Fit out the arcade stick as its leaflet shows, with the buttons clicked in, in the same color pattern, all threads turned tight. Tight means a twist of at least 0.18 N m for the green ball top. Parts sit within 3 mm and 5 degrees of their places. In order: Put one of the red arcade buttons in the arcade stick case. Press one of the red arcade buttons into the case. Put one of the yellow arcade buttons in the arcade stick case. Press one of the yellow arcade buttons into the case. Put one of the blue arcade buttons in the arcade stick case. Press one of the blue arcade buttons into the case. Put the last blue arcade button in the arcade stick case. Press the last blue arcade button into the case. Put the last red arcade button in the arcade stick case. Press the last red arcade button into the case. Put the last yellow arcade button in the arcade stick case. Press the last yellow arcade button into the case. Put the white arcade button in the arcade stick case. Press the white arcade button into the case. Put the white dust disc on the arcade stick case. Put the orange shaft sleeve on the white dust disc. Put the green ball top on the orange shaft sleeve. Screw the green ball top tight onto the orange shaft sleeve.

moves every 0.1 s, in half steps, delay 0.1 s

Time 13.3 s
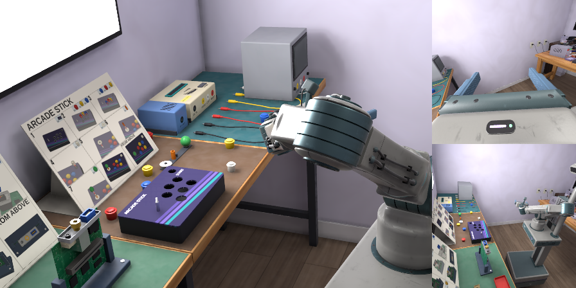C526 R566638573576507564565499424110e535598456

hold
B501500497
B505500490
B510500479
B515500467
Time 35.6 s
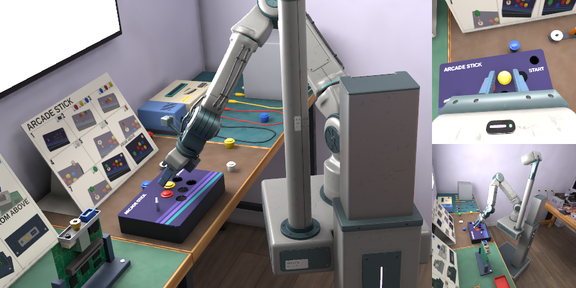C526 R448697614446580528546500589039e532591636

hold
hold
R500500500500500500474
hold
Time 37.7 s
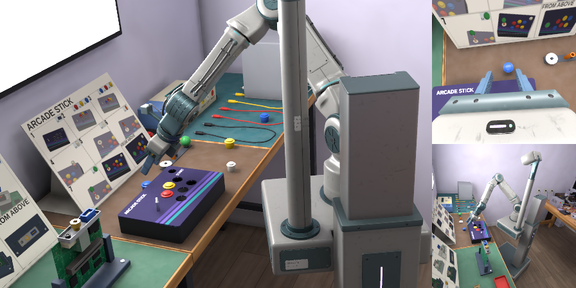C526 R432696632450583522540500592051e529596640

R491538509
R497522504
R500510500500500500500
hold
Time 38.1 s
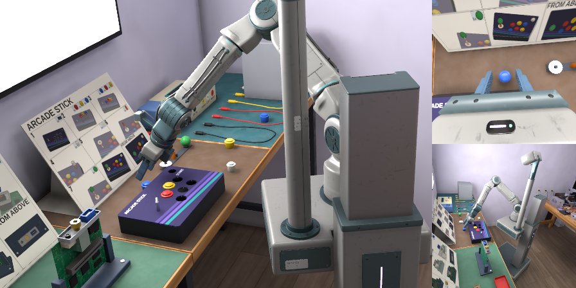C526 R430702634450584521539500592051e527600642

hold
hold
R500518500
R498538501
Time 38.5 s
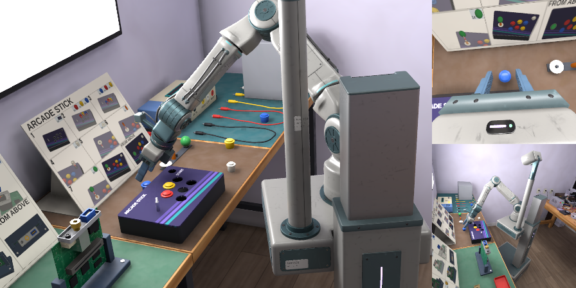C526 R430704634450584521539500592051e526601642

R498546501
R500536500
R500518500
R500506500500500500476
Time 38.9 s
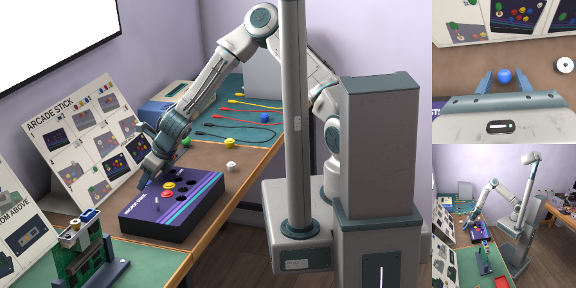C526 R429711634450584521539500592051e523606644

R500502500
hold
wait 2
R500502500500500500494
hold
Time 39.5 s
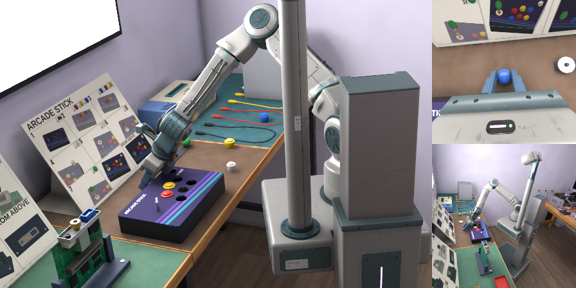C526 R429711634450584521539500592032e523606644

hold
R500480500
R502454499e519470489
R505420497500498500500e534446479
R516404492500496500500e547434473
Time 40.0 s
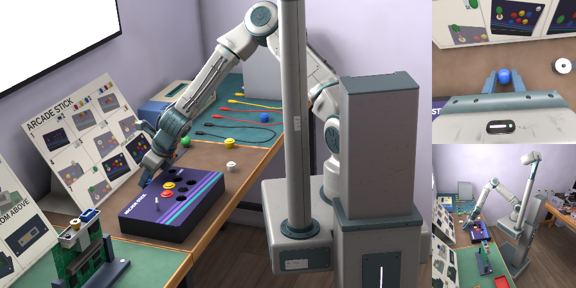C526 R429707634450584521539500592032e525603643

R545410478500484500500
R578436463500474500500
R596470456500470500500
R594498455499470498500e572462488
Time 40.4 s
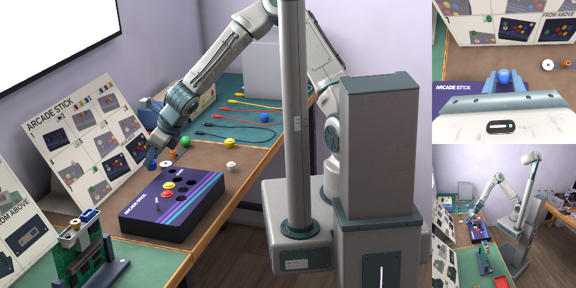C526 R438690630448584517530500595032e538589638

R569520465497476499500
R543530479497486499500
R520530490
R507522497500498500500
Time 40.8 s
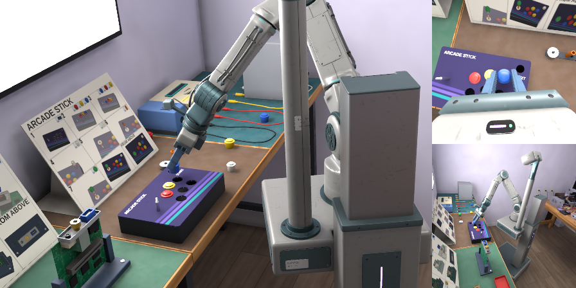C526 R453693623446584507514500599032e548586638

hold
hold
hold
R500500500
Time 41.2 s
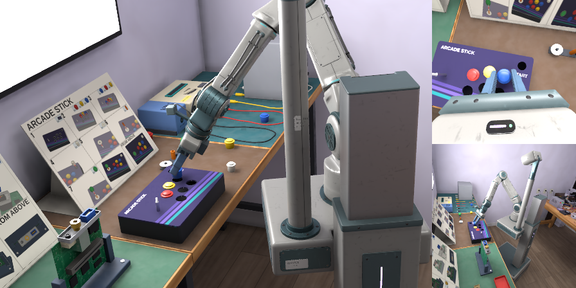C526 R453695623446584507513500599032e548587639

R500504500
R500508500
R500510500
R500512500
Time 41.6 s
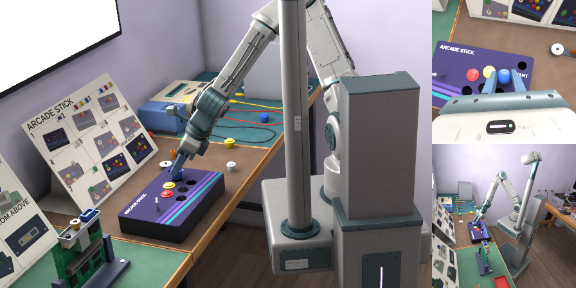C526 R453696623446584507513500599032e547588640

R500512500
R500510500
R500510500
R500512500
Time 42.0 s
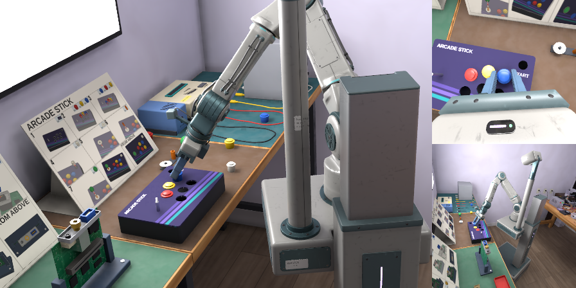C526 R453698623446584507513500599032e547590642

R500512500
R502510499500500500510
R502506499500500500507
hold
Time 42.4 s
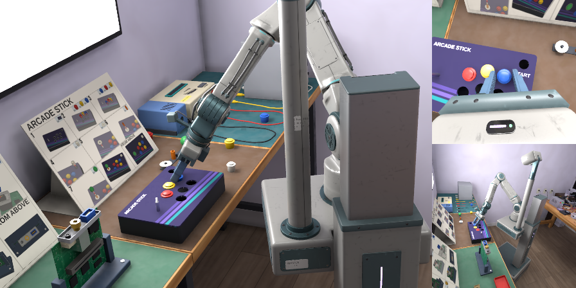C526 R453700622446584507513500599039e546593644

hold
R500500500
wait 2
R496486502
R494474501
R496478500
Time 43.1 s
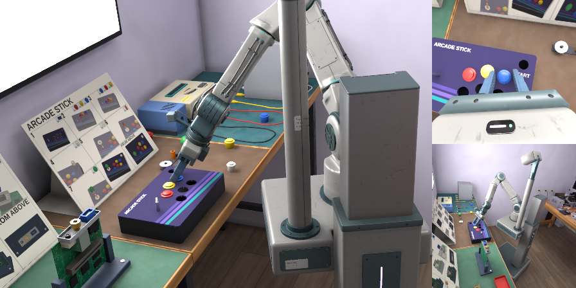C526 R453698623446584507513500599039e546590642

hold
hold
R500500500500500500474
hold
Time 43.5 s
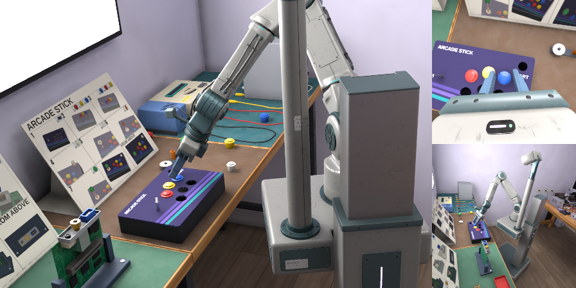C526 R453697623446584507513500599039e546589641

hold
hold
hold
R500508500
R500518500
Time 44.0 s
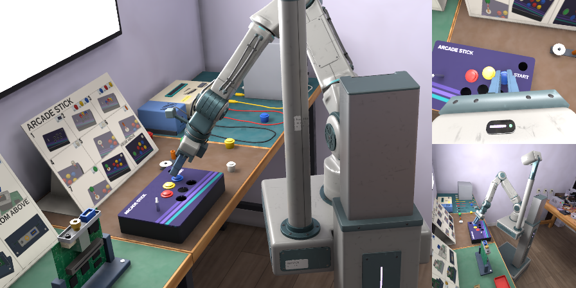C526 R453697623446584507513500599013e546589641

R500522500
R502520499
R502520499
hold
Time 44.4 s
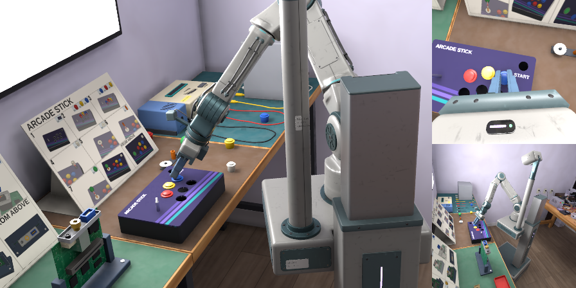C526 R453699623445583508513500599013e546592643

hold
R503496501
R505472506498502496538
R517446532499506498500e535440448
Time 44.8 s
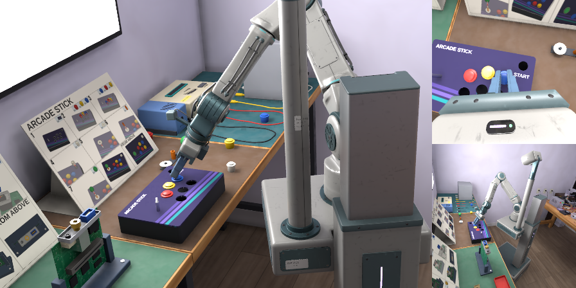C526 R453698623445583507513500599013e546591643

R536434561501512502500
R554458594501520502500
R566488610501524502500
R570506619501528502500
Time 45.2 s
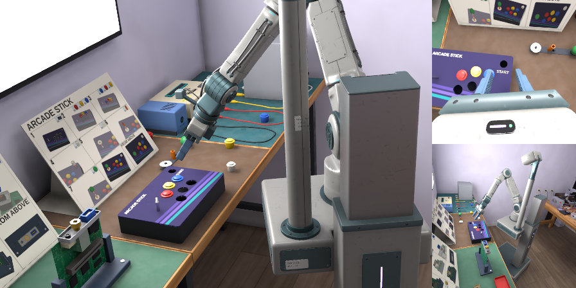C526 R462688640446583514526500597051e558579633

R571506621502528504500e558506514
R571506621502526504500e554510516
R572508623501526502500e549512514
R573508620501528502500
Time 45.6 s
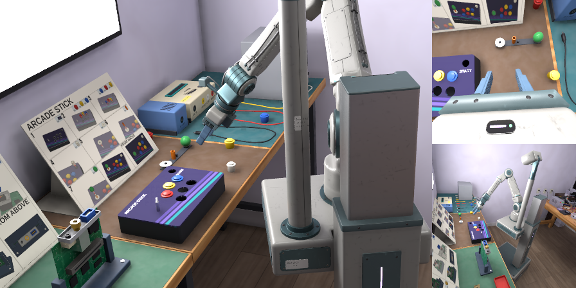C526 R477690664448582525543500590051e569581635

R571506621501528502500
R573506620502526504500
R571506621504526503500
R573506620503528501500e528522522
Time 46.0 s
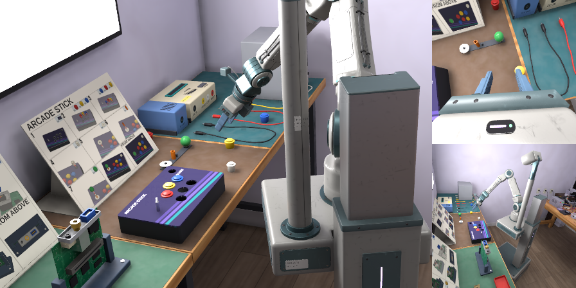C526 R491691689452580535559500580051e576583638

R573506620503528501500
R574506622503528501500
R574506622504526503500
R573506620504526503500
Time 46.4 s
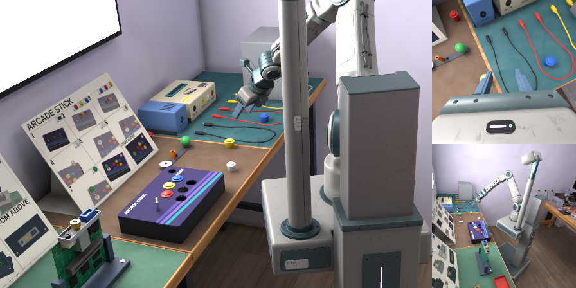C526 R506693713459579545574500568051e582590644

R573506620503528501500
R570508613503526501500
R561514599503522501500
R542526569503516501500
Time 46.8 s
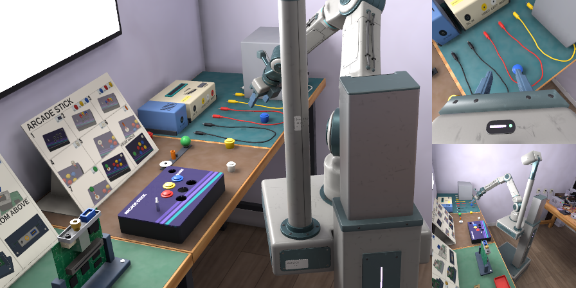C526 R520695736466578552584500554051e588600651

R523536538
R507532514502504499500e489518514
R503520505e493510508
Re495502503
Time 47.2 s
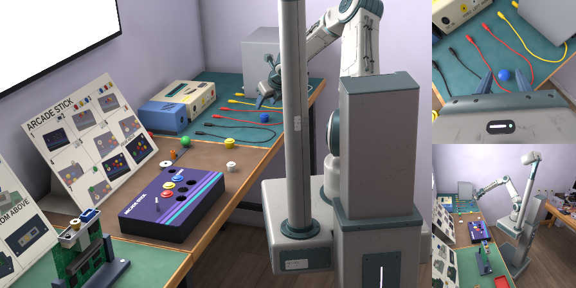C526 R523701741469578554587500550051e587604654

hold
hold
R495514504
R491526509
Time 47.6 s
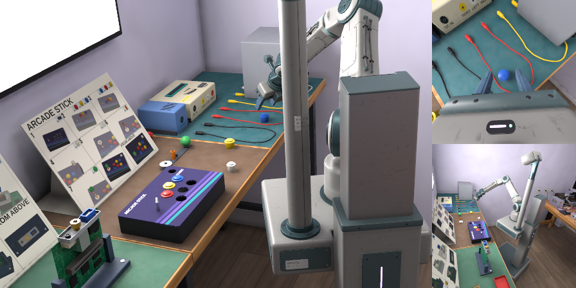C526 R523702742469578554587500550051e586605654

R489536510
R493534508
R497532504
R498524501
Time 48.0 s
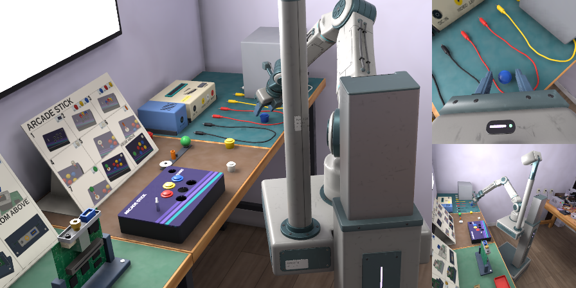C526 R521709743469578554587500550051e582609657

R500512500
R500504500500500500476
hold
R500502500
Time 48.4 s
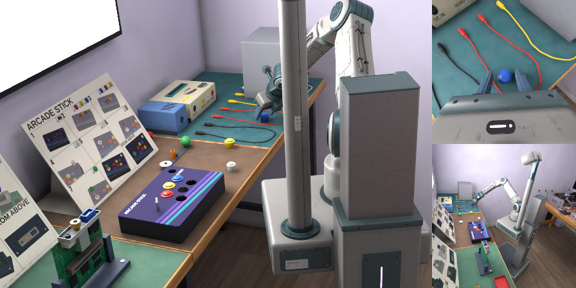C526 R521711743469578554587500550032e582609658

hold
hold
R500502500500500500494
hold
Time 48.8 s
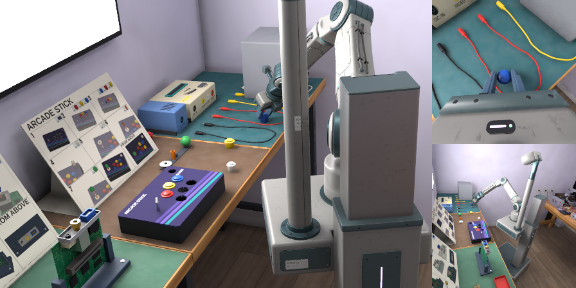C526 R521711743469578554587500550032e582609658

hold
R499480498
R497454493
R486430471500496500500
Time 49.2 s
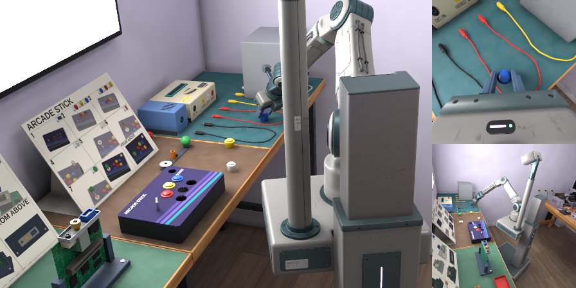C526 R521709743469578554587500550032e582609658

R471428443498490501500
R453446416500486500500
R440470393500484500500e461430452
R431486380500482500500e474448459
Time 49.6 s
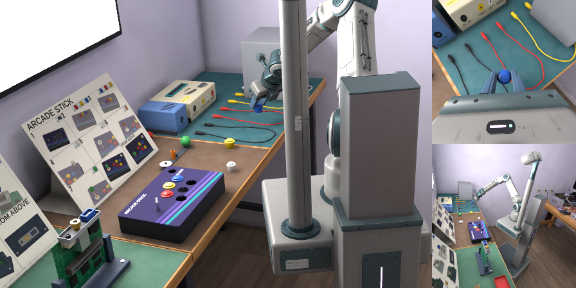C526 R512696727464578552582500557032e579594647

R435492378498482501500e503472474
R438494379498482501500
R436492380498482501500
R435492378500482500500
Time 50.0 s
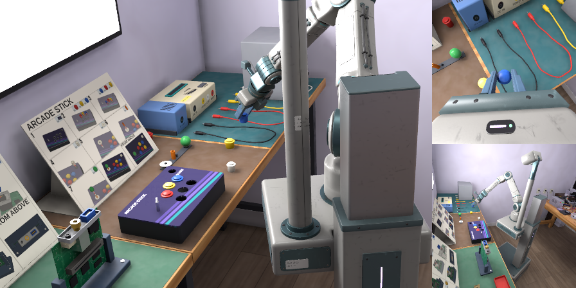C526 R499694703458578547574500567032e580589643

R439492378500484500500
R440492376498482501500
R440492376498482501500e484492494
R442490375500482500500e479494497
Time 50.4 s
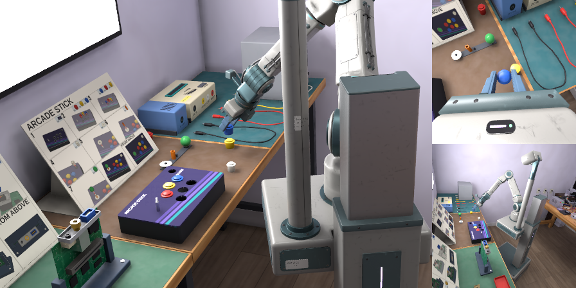C526 R487692678453578541566500575032e578587641

R447490375500484500500
R448490374500484500500
R450492373498484501500
R452492372498482501500
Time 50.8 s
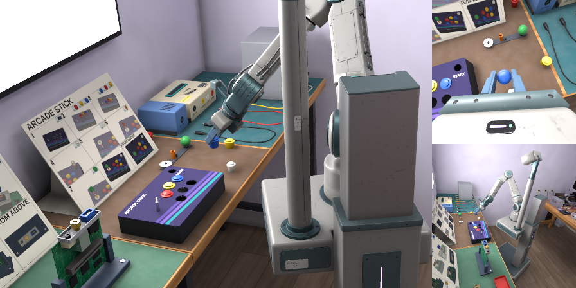C526 R477690652448578536557500582032e571585640

R454492371500482500500
R454490371500484500500e436494491
R456490370500484500500e430498489
R456492370500484500500
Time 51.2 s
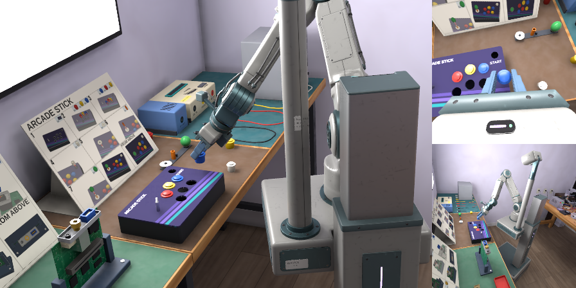C526 R469689629445578530548500588032e562583638

R456494370500484500500
R458498380500484500500
R465508395498486501500
R477524429498490501500
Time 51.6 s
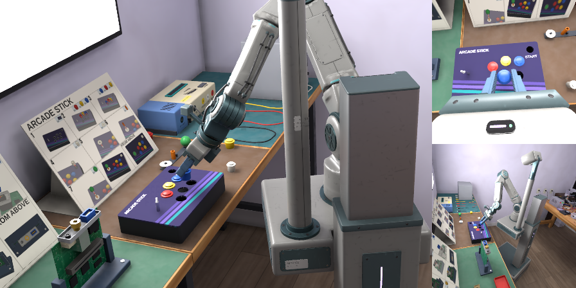C526 R460688604442578524538499592032e545583634

R486536462
R496534487
R500522496
R502510499
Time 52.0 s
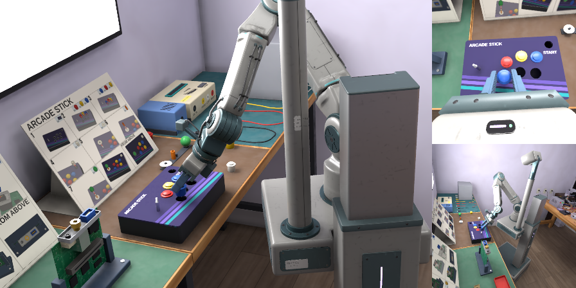C526 R458694596441578522535500594032e532590635

hold
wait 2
R498500501
R499504503
R499510503
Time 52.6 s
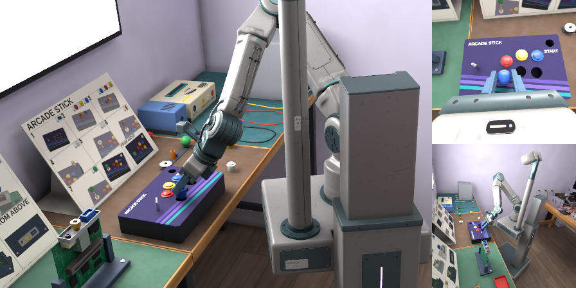C526 R458695596441578522535500594032e532590636

R499512503
R500512500
R500510500e494514510
R502510499e494514510
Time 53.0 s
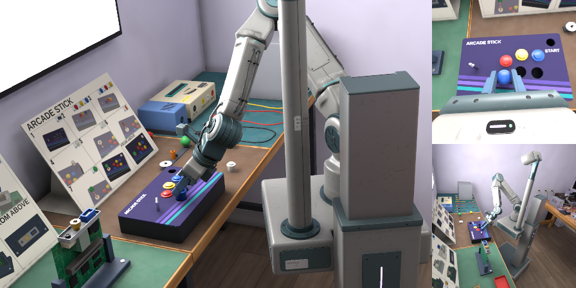C526 R457697597441578522535500594032e530593637

R500510500e493512508
R500512500e491510504
R500512500e492510506
R500508500500498500510e494508505
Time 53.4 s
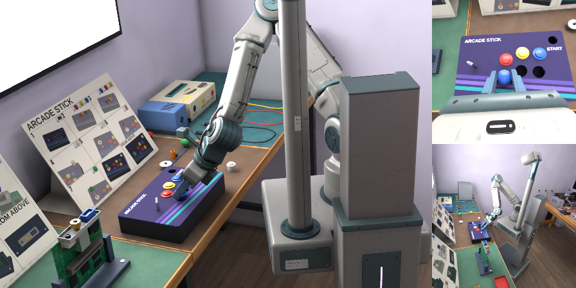C526 R457700597441578522535500594032e528595639

R502504499500498500507e497504504
Re498502501
hold
hold
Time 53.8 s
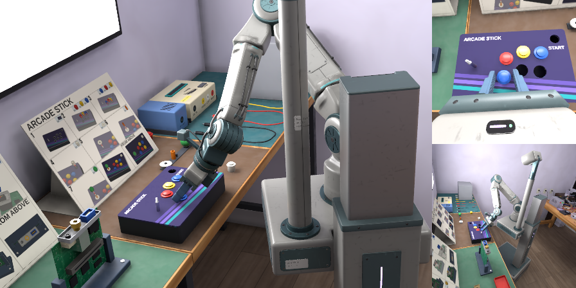C526 R458700597441578522535500594039e528596639

hold
R498484501
R498472501
R500476500
R500492500
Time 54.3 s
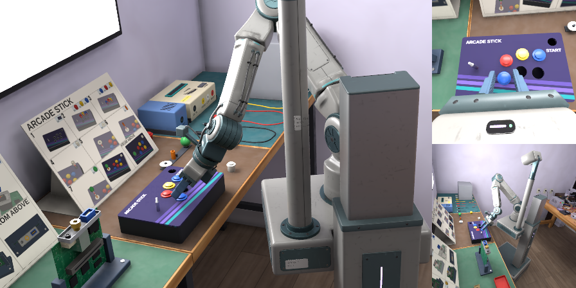C526 R457697597441578522535500594039e531592637

hold
R500500500500500500474
hold
hold
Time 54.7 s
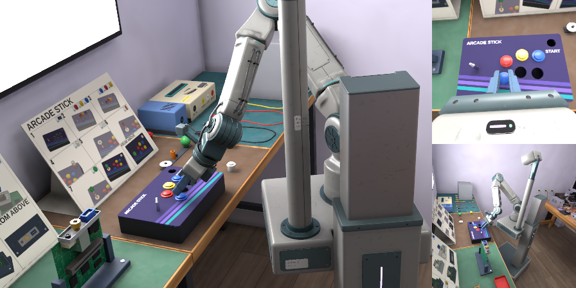C526 R457697597441578522535500594013e531592637

hold
R500502500
R500510500
R500518500
R500520500
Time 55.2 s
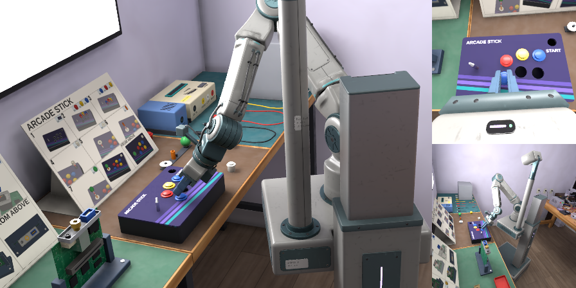C526 R457698597441578522535500594013e530593637

R502518499
R500518500
R500518500498500496500
hold
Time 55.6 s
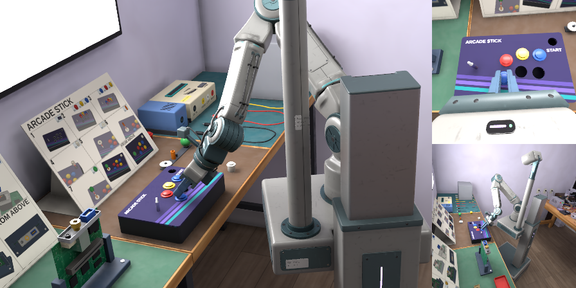C526 R457698597440577522535500594013e529594638

hold
R500496500
R501470502e531468485
R498430514499502498500e565438469
R498404532500502500535e592420456
